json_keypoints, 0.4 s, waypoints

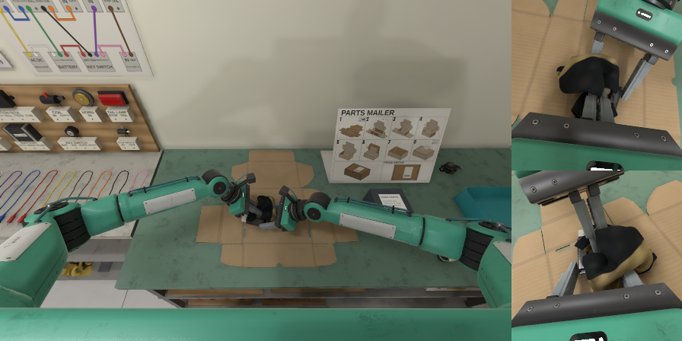R 506 -35 28, 19 73 -66, 97 -24 1, 63. L 524 -8 45, -1 -64 -77, -100 1 1, 3. Base. Head 0 50. Camera 132 1 739, 64 0 -77, 0 -100 0
{"right": {"points": [484.0, -122.2, 107.5, 465.9, -24.9, 27.9, 546.8, -45.0, 28.5]}, "left": {"points": [525.8, 69.1, 137.2, 512.6, -7.4, 44.9, 536.0, -7.7, 44.7]}, "base": [0.0, 0.0, 0.000], "head": [0.001, 0.873]}

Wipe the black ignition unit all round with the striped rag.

{"right": {"points": [482.9, -130.7, 108.5, 470.7, -35.3, 27.9, 541.7, -54.0, 28.4]}, "left": {"points": [508.3, 46.7, 132.9, 496.0, -27.3, 38.6, 518.5, -27.4, 38.3]}, "base": [0.0, 0.1, 0.001]}
